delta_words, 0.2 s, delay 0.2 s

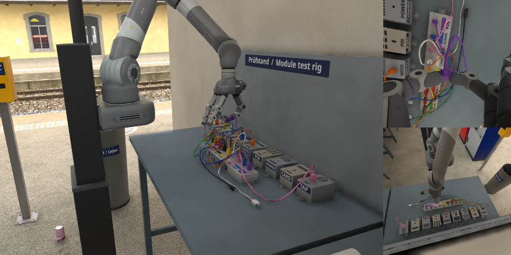R 140 329 1214, -2 99 -14, -89 -8 -46, 11, tips 0 -21 157, 30 106 171, 0 13 160, -30 94 177. Base. Camera 554, -1 28 96, 100 3 0

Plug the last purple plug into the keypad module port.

R right 86 down 11 away 10 tipnear 19 cw 1 tipright 11 close 11t500520488i500501500m500468475r500500500 B500500500
